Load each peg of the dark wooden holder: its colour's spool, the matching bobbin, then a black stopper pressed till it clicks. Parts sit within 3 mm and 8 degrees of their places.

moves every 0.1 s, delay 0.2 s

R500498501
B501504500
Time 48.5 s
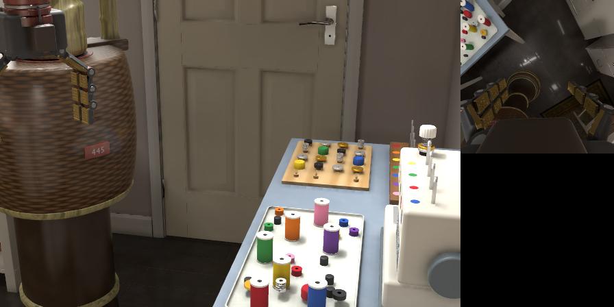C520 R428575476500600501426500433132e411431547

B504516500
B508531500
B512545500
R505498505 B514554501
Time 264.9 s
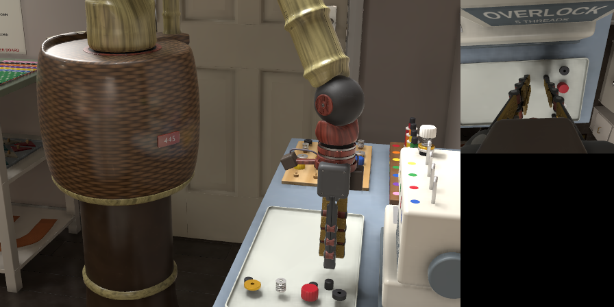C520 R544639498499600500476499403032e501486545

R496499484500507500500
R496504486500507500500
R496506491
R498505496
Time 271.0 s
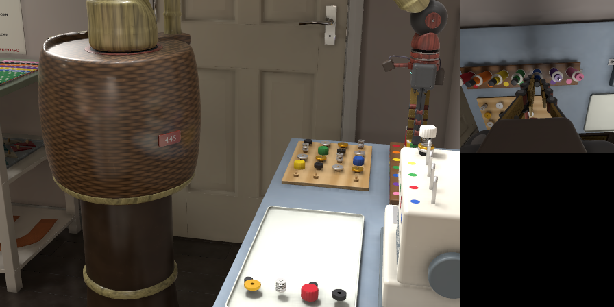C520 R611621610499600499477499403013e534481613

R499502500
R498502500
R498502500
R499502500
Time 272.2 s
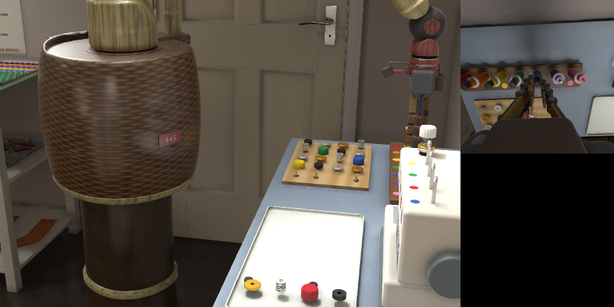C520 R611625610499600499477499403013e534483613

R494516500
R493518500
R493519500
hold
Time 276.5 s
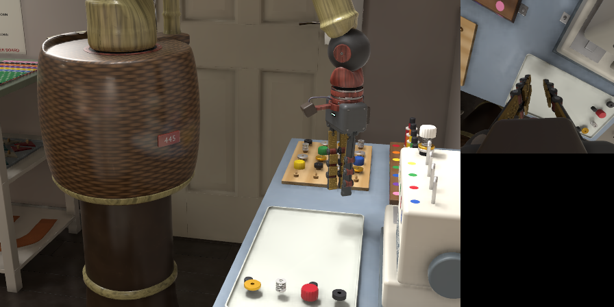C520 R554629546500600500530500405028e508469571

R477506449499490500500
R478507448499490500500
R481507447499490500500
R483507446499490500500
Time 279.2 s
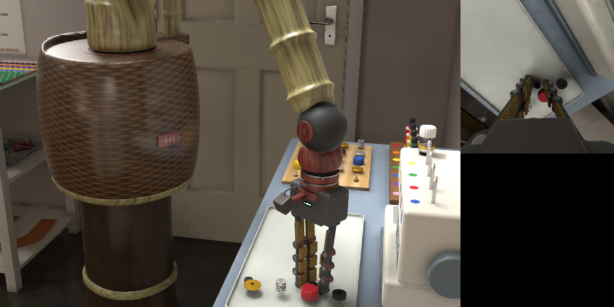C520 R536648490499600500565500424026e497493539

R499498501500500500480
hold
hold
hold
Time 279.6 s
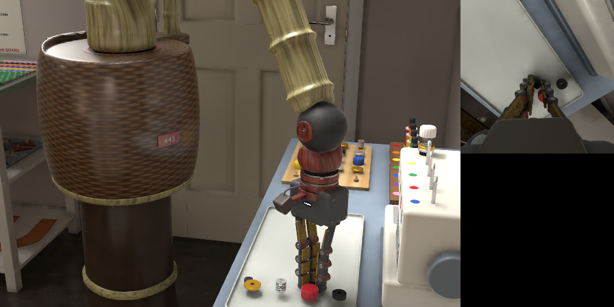C520 R536648490499600500565500424015e497493539

hold
hold
hold
hold
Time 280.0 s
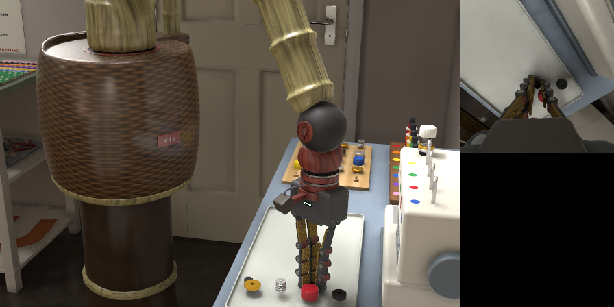C520 R536648490499600500565500424014e497493539

R501496510500504500500
R505494522500508500500
R509490537500510500500
R511488546500510500500
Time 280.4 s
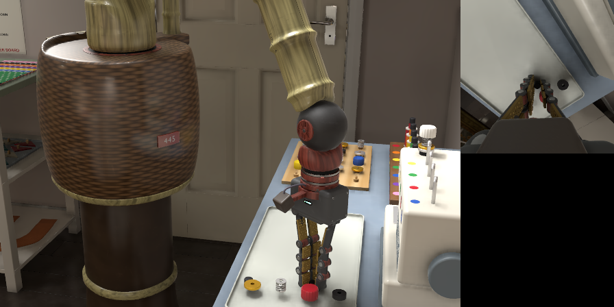C520 R537647494499600500561500420014e498491541

R512486552500510500500
R511487554501510500500
R512487553501510500500
R513487552501510500500
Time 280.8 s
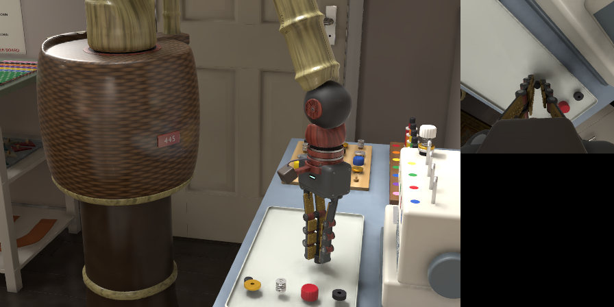C520 R542642513499600499549500413014e503483552

R514487552501510499500
R515487552501510499500
R517486551501510500500
R519486551501511500500
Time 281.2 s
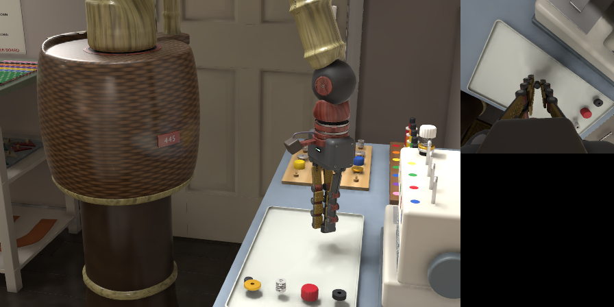C520 R548638535500600499536499407014e508476564

R522487549501511500500
R525487548501510500500
R529486546501510500500
R531486544501510499500
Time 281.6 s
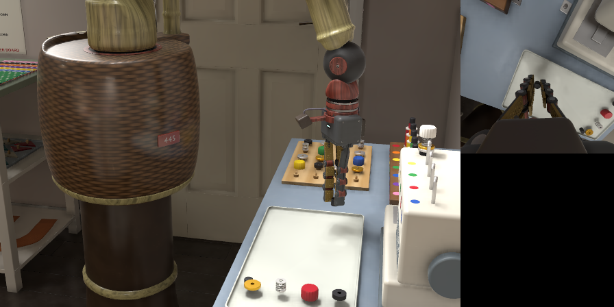C520 R557633555499600499522499402014e513471578

R534487542501510499500
R536486540501510499500
R540486537501510500500
R542486534501510500500
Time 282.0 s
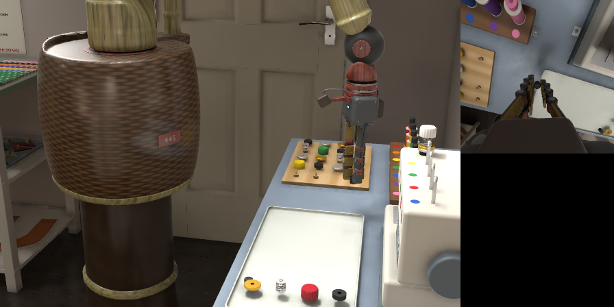C520 R571628572499600499507499400014e519469590

R543487532501510499500
R544487530500510499500
R545486528500510499500
R544487525500510499500
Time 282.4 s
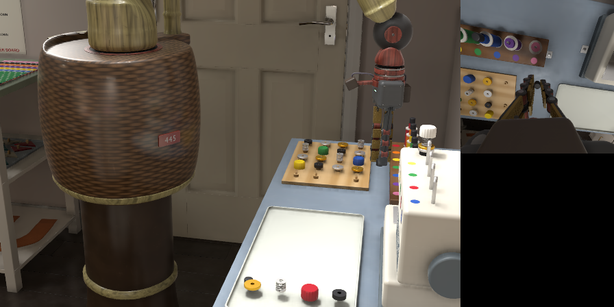C520 R589623585499600499493499400014e525472599

R539490521501510499500
R533494516501510499500
R522500510
R511504505500503499500
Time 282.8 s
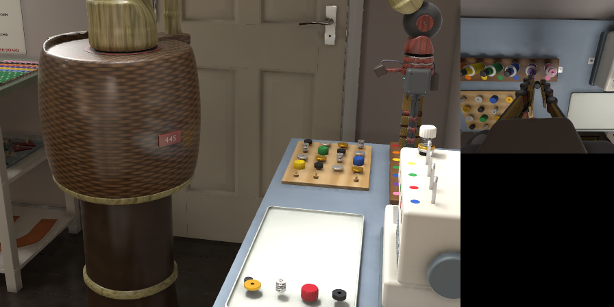C520 R606620594499600500479499402014e531478604

R502504502
hold
hold
hold
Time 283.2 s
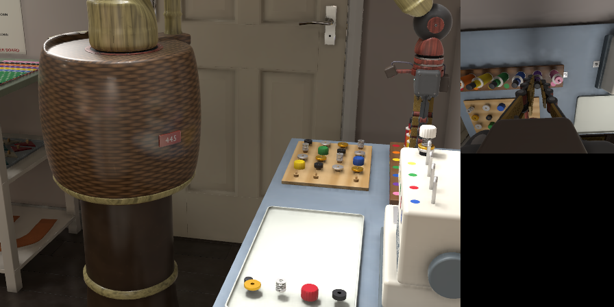C520 R609622596499600500476499403014e532480605

hold
hold
R498498499
hold
hold
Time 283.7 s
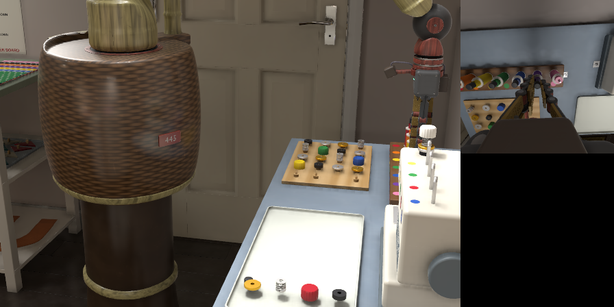C520 R609622595499600500476499403014e532481605

hold
hold
R499500500
R498501500
R498502500
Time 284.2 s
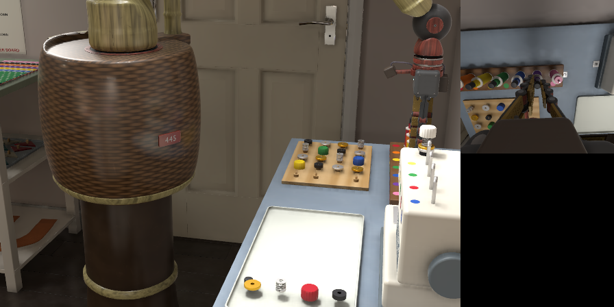C520 R609622595499600500476499403014e532481605

R498502500
R499502500
R499502500
R499503500
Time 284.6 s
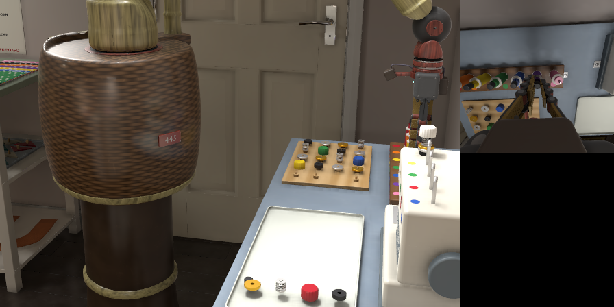C520 R609624595499600500476499403014e533482605

R498497500
hold
hold
hold
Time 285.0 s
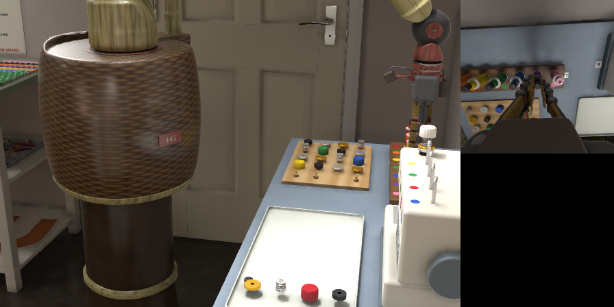C520 R609624595499600500476500403014e533482605

R499498500
hold
R499499500
R499500500
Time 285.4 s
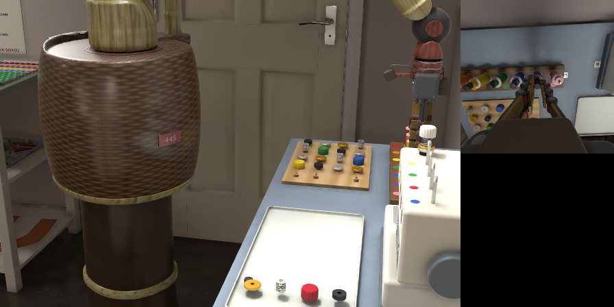C520 R609624595499600500476499403014e533482605

hold
R499500500
hold
R499500500
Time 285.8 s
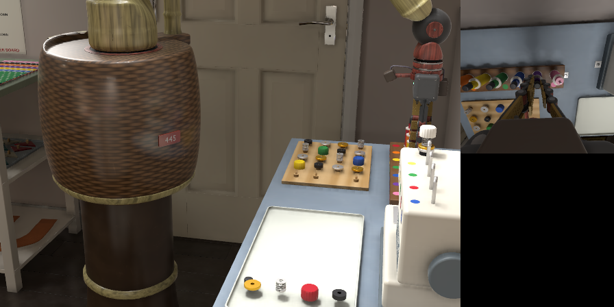C520 R609624595499600500476499403014e533482605

hold
R499500500
R499500500
R499500500
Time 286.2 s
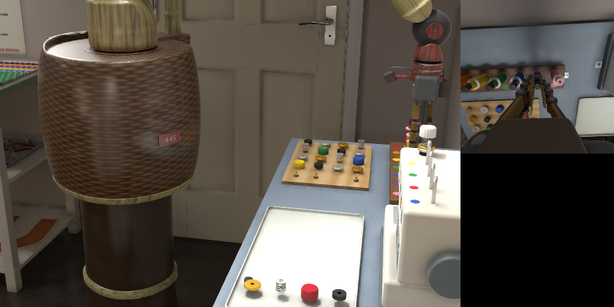C520 R609625595499600500476499403014e533483605

R499501500
hold
hold
R498500500
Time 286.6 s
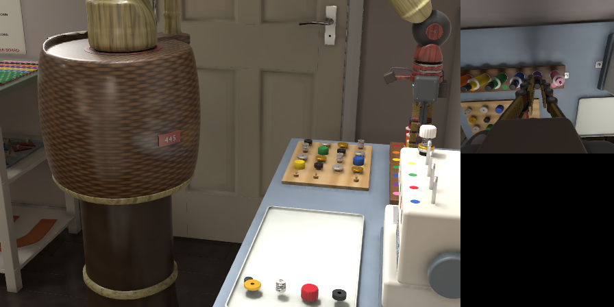C520 R609625595499600500476499403014e534483605

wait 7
R498500499
R497500499
R497501500
R497500501
R498500501
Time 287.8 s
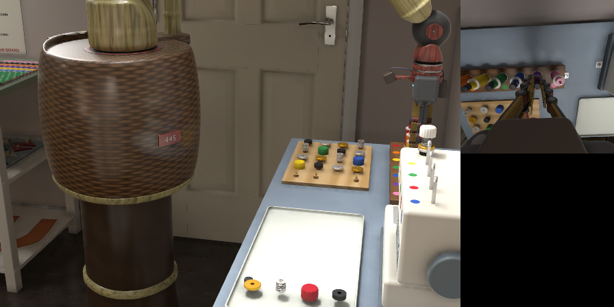C520 R609625595499600500476500403014e533483605

hold
R499501502
R499501501
R500500500
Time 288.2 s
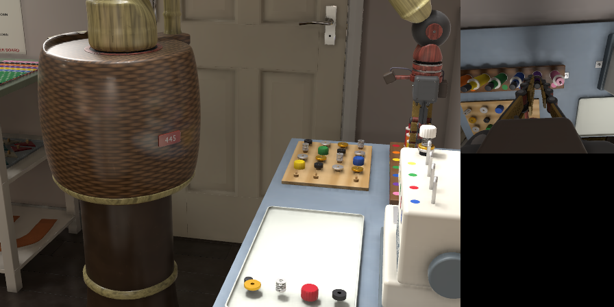C520 R609625595499600500476499403014e533483605

hold
R500500499
hold
R500500498
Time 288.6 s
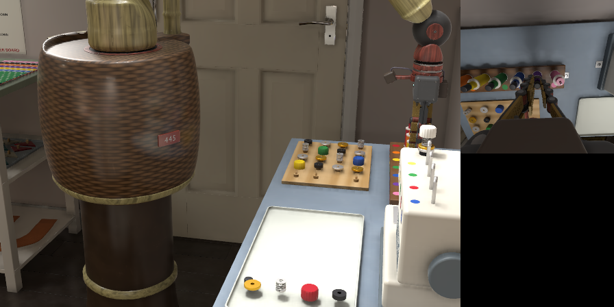C520 R609625595499600500476499403014e534484605

R499500497
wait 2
R498500498
R497500499
R497500500
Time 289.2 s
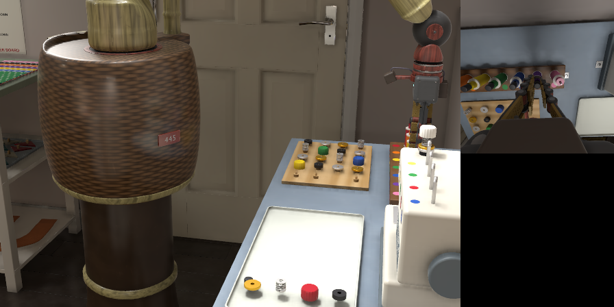C520 R609625595499600500476500403014e534483605

R496500501
R496500502
hold
hold
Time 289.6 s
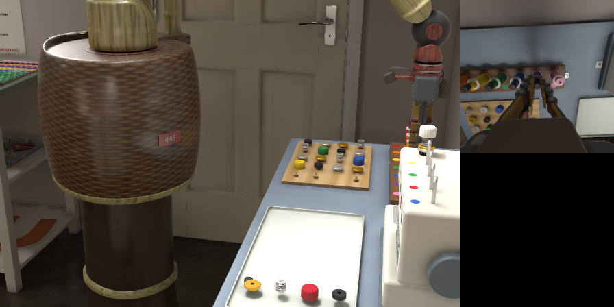C520 R609625595500600500476500403014e533483605

R497500502
hold
R496501501
hold
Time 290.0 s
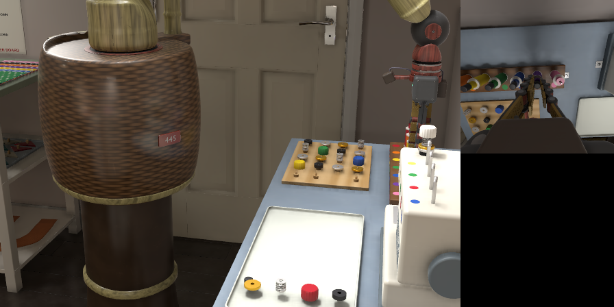C520 R609625596500600499476499403014e533483605

R495501503
hold
hold
R498498500500500500500
hold
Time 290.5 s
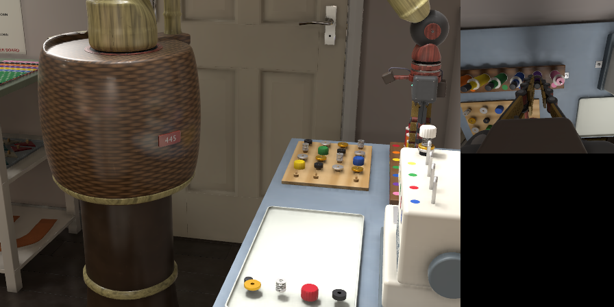C520 R609625596500600499476499403014e533482606

hold
hold
hold
R497503501
